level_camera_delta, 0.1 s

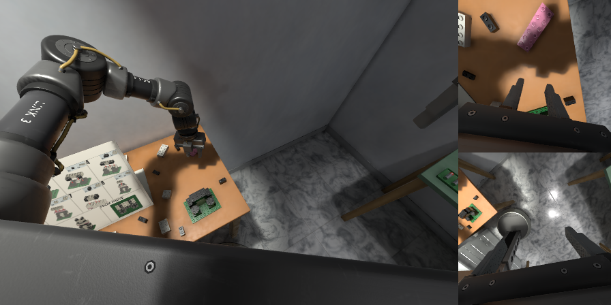R 381 216 213, 0 100 0, 100 0 8, 110. L -149 642 416, -1 100 -4, 100 0 -10, 40. Camera 737, 0 83 55, 100 0 0

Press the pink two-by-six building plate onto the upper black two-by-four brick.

R501500500500500500500 L492515554503524499500
